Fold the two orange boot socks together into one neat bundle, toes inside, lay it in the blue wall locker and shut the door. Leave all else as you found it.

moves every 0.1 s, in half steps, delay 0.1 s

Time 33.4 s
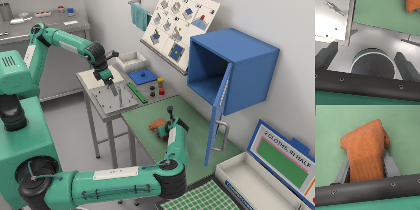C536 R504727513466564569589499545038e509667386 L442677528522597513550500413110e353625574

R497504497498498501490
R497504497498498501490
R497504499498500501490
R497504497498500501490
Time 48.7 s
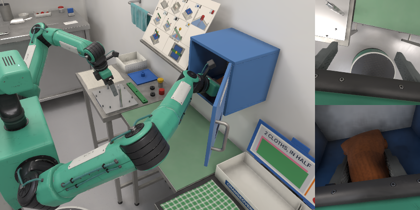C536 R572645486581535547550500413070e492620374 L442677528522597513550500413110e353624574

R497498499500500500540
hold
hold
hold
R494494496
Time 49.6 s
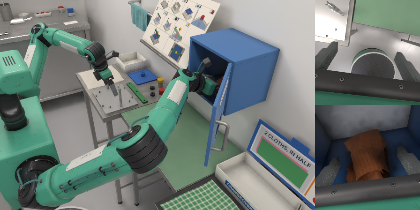C536 R564640482581534547550500413110e489617368 L442677528522597513550500413110e353624575

R453474473e482486470
R453474473e484486470
R450466468e480484465
R443460462e476484459
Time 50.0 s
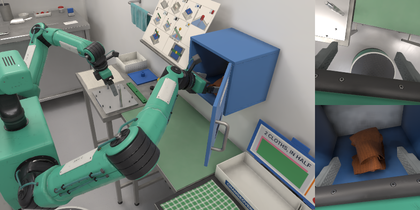C536 R554634476581534547550500413110e484613360 L442677528522597513550500413110e353624574

R440458459e474486458
R445460461e475488464
R467474477
R491492492500500500500
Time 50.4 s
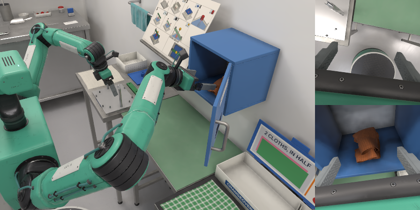C536 R543626468581534547550500413110e479610352 L441677528522597513550500413110e353624575

hold
hold
R475484464498490501473e507530456
R455468428497480503460e500550411
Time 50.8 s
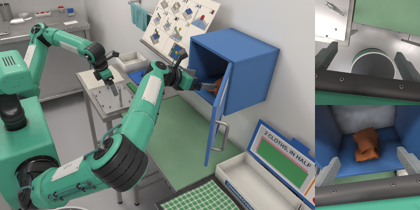C536 R542625466580535549552499415100e480613348 L442677529522597512550500413110e353624574

R452462411499478504460e486548401
R452464413499476503460e485552410
R454466416497476503468e485558415
R456468418497476503461e488564426
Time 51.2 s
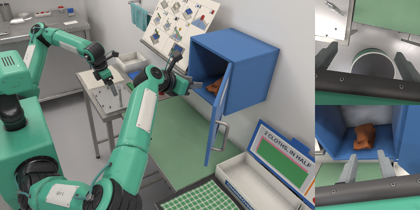C536 R533619449571537560564500424029e477621331 L442677528522597513550500413110e353624574

R460468416497476503500e491568435
R465472413497478503500e496574444
R474474408499478503500
R484478406499478503500
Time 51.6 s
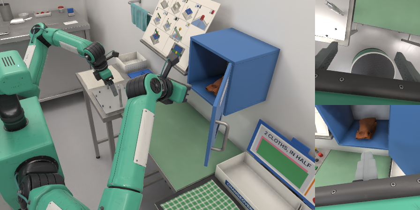C536 R525613431560540570576500435000e475636316 L442677528522597513550500413110e353625575

R490482404499478503500
R495486403498478501500
R499486401500480500500
R502486403500480500500
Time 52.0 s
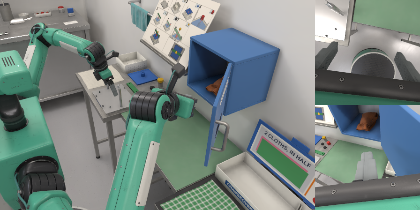C536 R524609407546541579587500450000e470653305 L442677528522597513550500413110e353625575

R502486403500480500500
R503488406500480500500
R509488411500480500500
R520488420500482500500
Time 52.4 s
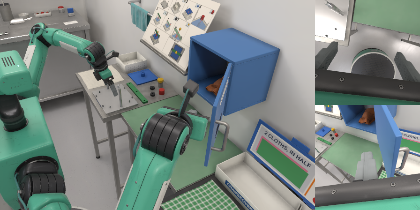C536 R526607386533540585593500464000e468659301 L442677528522597513550500413110e353625574

R538492437500484500500
R555494457498484501500
R563496481498486501500
R564498502500488500500
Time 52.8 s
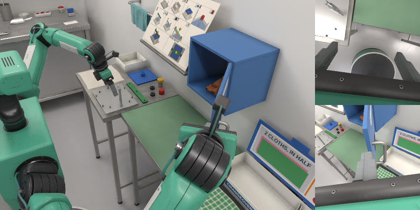C536 R537606375522541589597500476000e471656305 L442677528522597513550500413110e353625574

R552498531499492498500
R538496557499494498500
R526496580500496500500e524468534
R516496587500496500500e521472533
